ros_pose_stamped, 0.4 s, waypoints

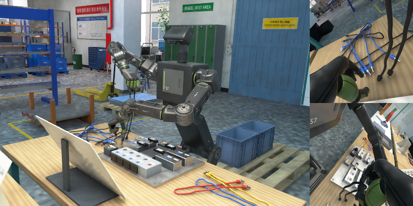R 310 -121 300, -1 0 -100, 0 100 0, 0, tips 18 36 106, 19 53 108, 6 45 63, -10 43 56, -22 41 51. L 427 -101 71, -12 -2 -99, -26 97 1, 15, tips 15 -26 124, 16 -68 125, 6 -44 74, -10 -40 66, -21 -39 60. Base. Camera 1358 1113 612, -69 -69 -23, -71 70 3
right_pose: {position: {x: 0.3103, y: -0.1213, z: 0.2998}, orientation: {x: -0.002, y: -1.000, z: 0.001, w: 0.005}}
right_gripper: {position: 0.0000}
right_thumb: {thumb_x: 0.0178, thumb_y: 0.0362, thumb_z: 0.1061}
right_index: {index_x: 0.0190, index_y: 0.0525, index_z: 0.1084}
right_middle: {middle_x: 0.0065, middle_y: 0.0447, middle_z: 0.0627}
right_ring: {ring_x: -0.0100, ring_y: 0.0433, ring_z: 0.0559}
right_little: {little_x: -0.0217, little_y: 0.0415, little_z: 0.0511}
left_pose: {position: {x: 0.4275, y: -0.1005, z: 0.0705}, orientation: {x: 0.131, y: -0.989, z: 0.003, w: 0.063}}
left_gripper: {position: 0.0146}
left_thumb: {thumb_x: 0.0150, thumb_y: -0.0261, thumb_z: 0.1243}
left_index: {index_x: 0.0155, index_y: -0.0677, index_z: 0.1252}
left_middle: {middle_x: 0.0063, middle_y: -0.0435, middle_z: 0.0738}
left_ring: {ring_x: -0.0098, ring_y: -0.0401, ring_z: 0.0663}
left_little: {little_x: -0.0211, little_y: -0.0388, little_z: 0.0597}
base: {forward: 0.0000, left: 0.0000, turn_left: 0.000}

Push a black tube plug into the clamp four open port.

right_thumb: {thumb_x: 0.0181, thumb_y: 0.0426, thumb_z: 0.1029}
right_index: {index_x: 0.0205, index_y: 0.0457, index_z: 0.1040}
right_middle: {middle_x: 0.0065, middle_y: 0.0444, middle_z: 0.0633}
right_ring: {ring_x: -0.0100, ring_y: 0.0429, ring_z: 0.0557}
right_little: {little_x: -0.0214, little_y: 0.0414, little_z: 0.0512}
left_pose: {position: {x: 0.3863, y: -0.1125, z: 0.0367}, orientation: {x: 0.127, y: -0.991, z: -0.008, w: -0.032}}
left_gripper: {position: 0.0150}
left_thumb: {thumb_x: 0.0151, thumb_y: -0.0261, thumb_z: 0.1245}
left_index: {index_x: 0.0154, index_y: -0.0678, index_z: 0.1251}
left_middle: {middle_x: 0.0063, middle_y: -0.0436, middle_z: 0.0740}
left_ring: {ring_x: -0.0098, ring_y: -0.0402, ring_z: 0.0663}
left_little: {little_x: -0.0208, little_y: -0.0387, little_z: 0.0598}
base: {forward: 0.0002, left: -0.0001, turn_left: 0.000}
